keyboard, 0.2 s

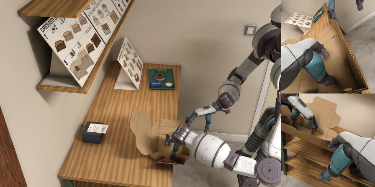R 351 1277 1462, -27 94 -23, -96 -26 10, 100, tips 22 -2 153, 30 118 154, 6 118 154. L 170 1285 1279, -21 98 0, 9 2 -100, 83, tips 20 -5 153, 29 -110 154, 6 -107 154. Base. Camera 2149, 0 57 82, 100 0 0

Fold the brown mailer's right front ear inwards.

R> a27 r11 s7 L> x16 thumb 0 3 0 index 0 -3 0
